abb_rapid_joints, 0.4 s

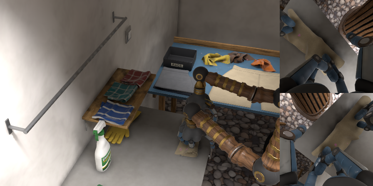R joints -23 -9 28 109 16 -105 -4, 455 -247 956, -6 20 -98, 100 6 -5, 104, tips 0 -97 179, -25 0 113, -6 26 178, 7 0 165. L joints -88 -1 52 99 15 -91 40, 445 -94 945, -4 -28 -96, -100 -5 5, 110, tips 0 97 179, -26 0 113, 1 -32 179, 7 0 164. Torso joints 665. Base. Camera 279 1205 2206, 26 -76 -59, -95 -32 -1
T_ROB_R: MoveAbsJ [-23.4,-9.0,28.2,108.9,15.9,-104.7,-4.0], vmax, fine, tool0;
T_ROB_R: g_MoveTo 104.1;
T_ROB_R: Set_thumb [0.0,-97.4,179.3];
T_ROB_R: Set_index [-25.2,0.0,113.2];
T_ROB_R: Set_middle [-5.6,26.4,178.3];
T_ROB_R: Set_ring [6.8,-0.4,165.1];
T_ROB_L: MoveAbsJ [-87.5,-0.7,52.5,99.1,14.9,-90.9,39.8], vmax, fine, tool0;
T_ROB_L: g_MoveTo 109.6;
T_ROB_L: Set_thumb [0.0,97.2,179.1];
T_ROB_L: Set_index [-25.7,0.0,113.5];
T_ROB_L: Set_middle [0.5,-32.0,178.7];
T_ROB_L: Set_ring [6.5,0.3,164.4];
Set_torso [665.2];
Set_base [0.0,0.0,0.0];

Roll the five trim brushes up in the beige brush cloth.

T_ROB_R: MoveAbsJ [-23.4,-8.7,28.3,108.5,15.7,-104.8,-4.1], vmax, fine, tool0;
T_ROB_R: g_MoveTo 110.7;
T_ROB_R: Set_thumb [0.0,-97.6,179.3];
T_ROB_R: Set_index [-25.9,0.0,113.9];
T_ROB_R: Set_middle [0.8,32.8,179.1];
T_ROB_R: Set_ring [7.5,-0.3,164.3];
T_ROB_L: MoveAbsJ [-87.3,-0.3,52.7,98.7,14.6,-91.0,39.3], vmax, fine, tool0;
T_ROB_L: g_MoveTo 110.0;
T_ROB_L: Set_thumb [0.0,96.8,179.1];
T_ROB_L: Set_index [-26.1,0.0,113.4];
T_ROB_L: Set_middle [0.2,-32.7,178.8];
T_ROB_L: Set_ring [6.8,0.2,164.8];
